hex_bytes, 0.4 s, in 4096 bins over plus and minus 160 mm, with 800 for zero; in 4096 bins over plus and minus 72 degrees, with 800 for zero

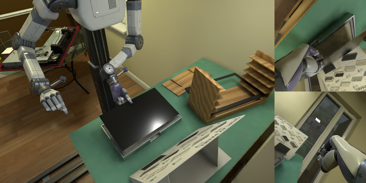R -328 536 473, 56 57 -60, 39 -82 -41, 0, tips 21 44 80, 17 48 125, 6 43 74, -10 40 66, -23 39 60. L -66 657 632, 59 -2 -81, -2 -100 1, 0, tips 15 -42 124, 22 -53 124, 6 -53 125, -10 -43 56, -22 -42 51. Base. Camera 763, -3 68 74, 100 5 0

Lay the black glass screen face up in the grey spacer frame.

800800800800800800FFF8008008008008008008008008008008008008008008007FB73D8007FF7E2849FFF800800800800800800800800800800800800800800800800800800
